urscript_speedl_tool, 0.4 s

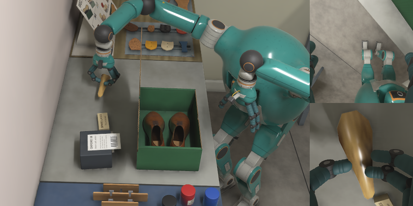R -154 1187 1443, -1 100 -6, 97 0 -25, 20, tips 0 -21 129, 12 20 132, -12 12 129. L 340 1043 1117, 0 100 0, -68 0 73, 126, tips 0 75 145, 12 -74 147, -12 -74 147. Base. Camera 1231, 3 67 75, 100 -5 0

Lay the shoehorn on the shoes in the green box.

speedl(in_tool([0.030, 0.042, -0.010, -0.01, -0.04, 0.14]), a=5) # right
rq_move(245) # right
set_thumb([0.000, 0.000, 0.000]) # right
set_index([0.000, 0.000, 0.000]) # right
set_middle([0.000, 0.000, 0.000]) # right
speedl(in_tool([0.000, 0.000, 0.000, 0.00, 0.00, 0.00]), a=5) # left
rq_move(0) # left
set_thumb([0.000, 0.000, 0.000]) # left
set_index([0.000, 0.000, 0.000]) # left
set_middle([0.000, 0.000, 0.000]) # left
set_base([0.000, 0.000, 0.000])
